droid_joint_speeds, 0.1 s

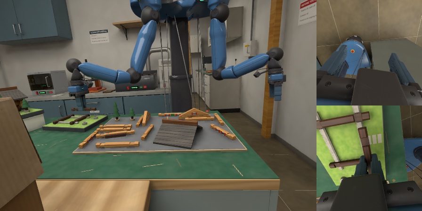R joints 68 18 93 0 -111 44, 252 -639 75, 0 0 -100, -93 37 0, 13. L joints 35 -5 118 0 -108 27, 352 405 57, 7 5 -100, 88 -47 4, 94. Torso joints 789. Base. Camera 1175 -316 271, -97 9 -23, 11 99 -7

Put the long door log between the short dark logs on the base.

[0.14, 0.25, -0.54, 0.01, 0.29, -0.06, 1.00, 0.00, 0.00, 0.00, 0.00, 0.00, 0.00, 0.00, 0.000, 0.000, 0.000, 0.00]
